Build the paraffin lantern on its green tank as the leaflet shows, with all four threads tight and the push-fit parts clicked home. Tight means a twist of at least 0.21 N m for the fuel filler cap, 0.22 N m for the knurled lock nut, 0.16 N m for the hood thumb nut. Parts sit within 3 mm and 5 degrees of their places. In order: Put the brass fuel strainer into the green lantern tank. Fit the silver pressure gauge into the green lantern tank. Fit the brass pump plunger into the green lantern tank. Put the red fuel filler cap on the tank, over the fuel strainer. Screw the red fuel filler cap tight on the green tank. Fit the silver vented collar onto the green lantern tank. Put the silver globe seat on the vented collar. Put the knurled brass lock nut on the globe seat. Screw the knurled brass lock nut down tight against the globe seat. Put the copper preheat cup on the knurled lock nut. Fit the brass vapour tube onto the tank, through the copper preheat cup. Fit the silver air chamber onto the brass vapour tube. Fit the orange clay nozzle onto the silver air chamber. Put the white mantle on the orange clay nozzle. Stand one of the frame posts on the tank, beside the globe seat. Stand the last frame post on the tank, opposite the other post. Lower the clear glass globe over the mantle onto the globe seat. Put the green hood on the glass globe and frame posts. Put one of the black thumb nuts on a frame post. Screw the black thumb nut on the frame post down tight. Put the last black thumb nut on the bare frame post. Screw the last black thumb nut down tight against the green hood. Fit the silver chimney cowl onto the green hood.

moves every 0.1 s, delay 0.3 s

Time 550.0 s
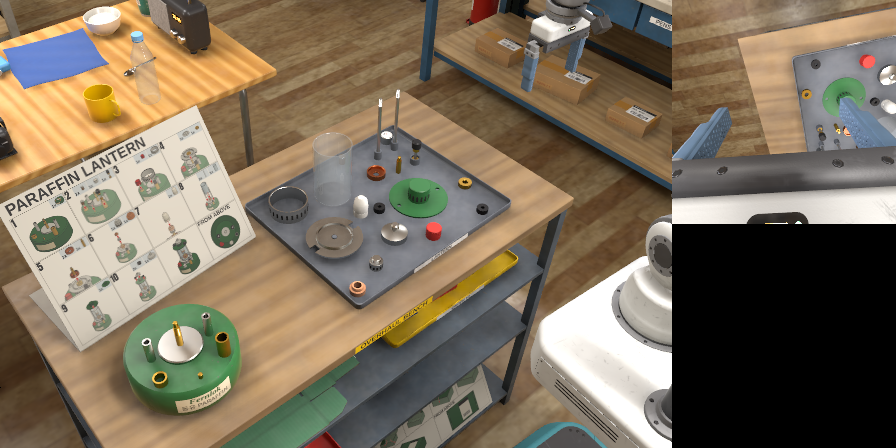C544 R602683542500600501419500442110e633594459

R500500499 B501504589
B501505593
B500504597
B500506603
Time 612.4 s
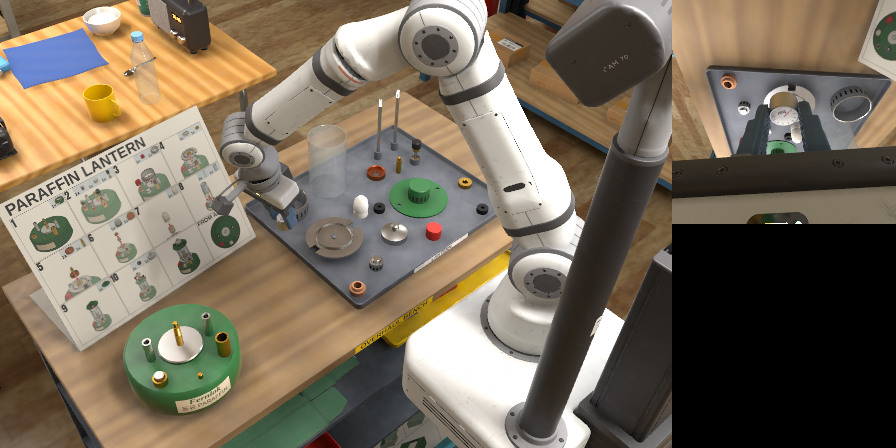C544 R476721477518595525418501557028e535605448

R475507451500480501500
R475507451499480500500
R475507451499481500500
R475508450499481500500
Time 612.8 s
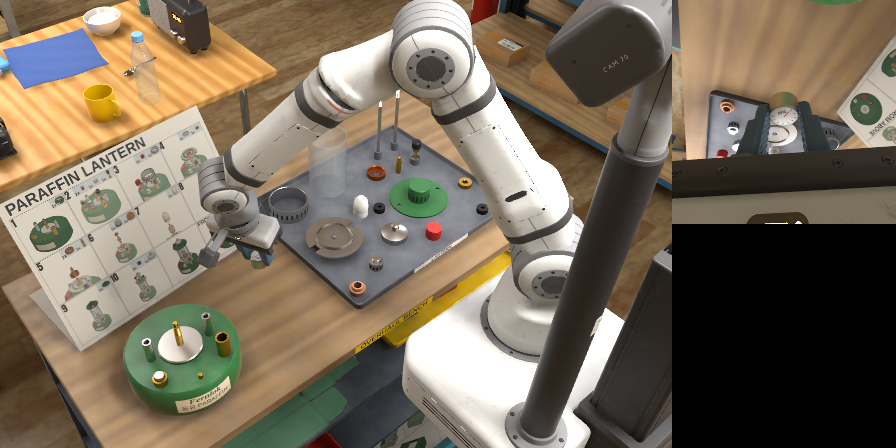C544 R466724459510595529406500534028e531607438

R476508450500480500500
R476507451500480500500
R478506456499481500500
R481507462499482500500
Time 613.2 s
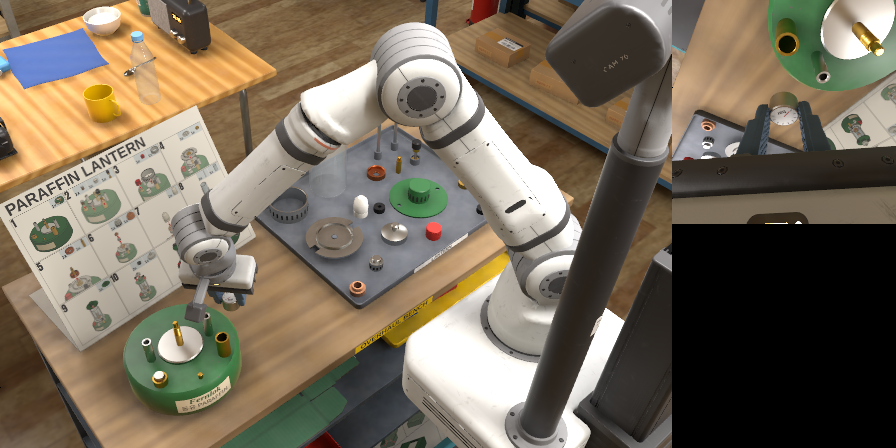C544 R456727438503595530400501506028e525611428

R485512471499487501500
R489518479499494501500
R494519488500498500500
R498516496
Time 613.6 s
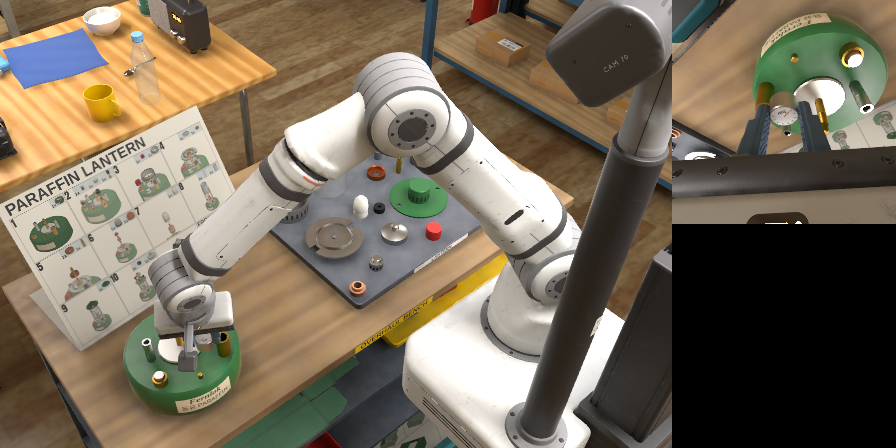C544 R448731422495595530402500482028e521616420

R500509500
R501503501
hold
hold
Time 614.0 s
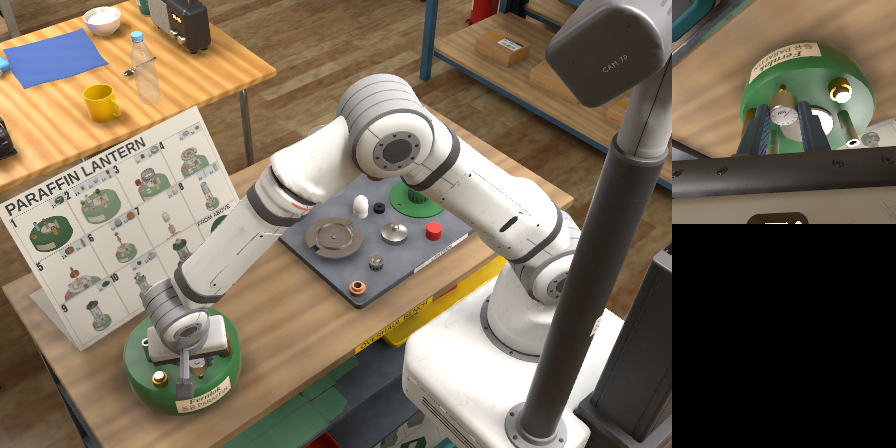C544 R446737419494595530402500480028e517620418

hold
R501501500
R501503500500499500500
R501505500
R500506500
R500506500
